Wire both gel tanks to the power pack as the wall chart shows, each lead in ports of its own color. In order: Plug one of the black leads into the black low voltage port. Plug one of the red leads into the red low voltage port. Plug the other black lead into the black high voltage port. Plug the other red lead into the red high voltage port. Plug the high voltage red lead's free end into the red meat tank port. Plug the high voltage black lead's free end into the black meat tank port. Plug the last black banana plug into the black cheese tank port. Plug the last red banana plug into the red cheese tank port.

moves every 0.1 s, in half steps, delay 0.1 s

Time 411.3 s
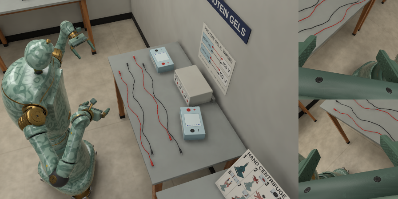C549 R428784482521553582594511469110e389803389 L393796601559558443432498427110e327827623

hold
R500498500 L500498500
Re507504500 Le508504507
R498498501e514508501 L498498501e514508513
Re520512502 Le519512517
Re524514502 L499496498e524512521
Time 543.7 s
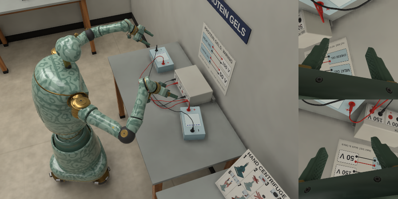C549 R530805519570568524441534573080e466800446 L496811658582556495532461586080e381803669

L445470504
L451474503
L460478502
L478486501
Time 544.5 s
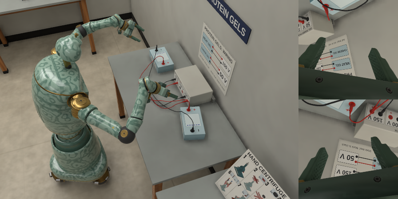C549 R530805519569568524441534573080e466800446 L483805659582557495532461586080e371800672

hold
hold
hold
hold
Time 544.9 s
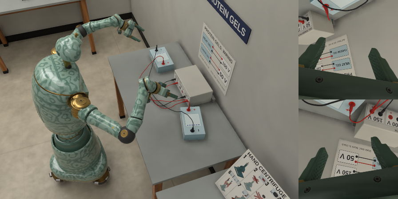C549 R530805519570568524441534573080e466800446 L483804659582557495532461586080e371800672

hold
hold
hold
hold
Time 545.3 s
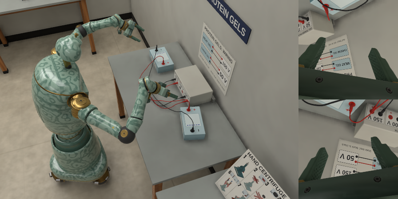C549 R530805519570568524441534573080e466800446 L483804659582557495532461586080e371800672

done
